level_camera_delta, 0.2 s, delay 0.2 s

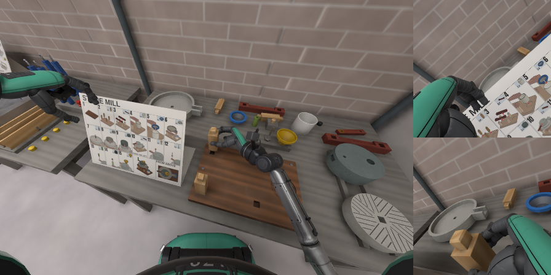R 31 423 345, -87 44 22, 23 -3 97, 30, tips 14 24 124, 22 68 125, 6 68 125, -10 42 56, -22 41 51. L -336 239 299, 11 97 23, -41 26 -88, 50, tips 15 -14 124, 24 -79 126, 6 -79 126, -10 -40 66, -21 -39 59. Base. Head 0 42. Camera 551, 0 77 64, 100 0 0

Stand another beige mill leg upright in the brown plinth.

R499503496498503503485t505541482i498478492m499481492r500500500l500500500 L500500500500500500501t500500500m500500500r500500500l500500500 B500500500 E501500
